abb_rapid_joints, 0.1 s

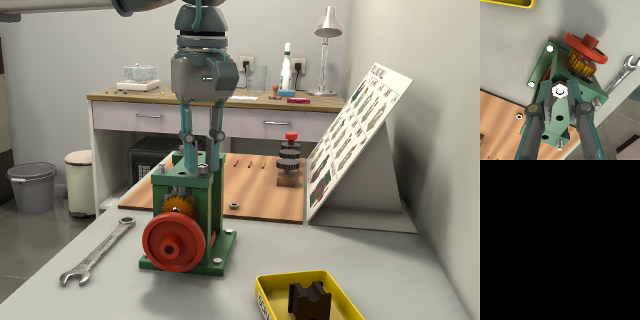R joints 0 94 149 149 0 -94 59, 804 -3 167, 0 0 -100, -86 -51 0, 16. Torso joints 653. Base. Camera 931 -569 336, -13 95 -28, 99 14 3
MoveAbsJ [0.2,93.9,148.5,148.5,0.1,-94.1,58.9], vmax, fine, tool0;
g_MoveTo 16.2;
Set_torso [652.6];
Set_base [0.0,0.0,0.0];

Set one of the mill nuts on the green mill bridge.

MoveAbsJ [0.3,93.9,148.9,148.9,0.1,-94.0,92.9], vmax, fine, tool0;
g_MoveTo 0.5;
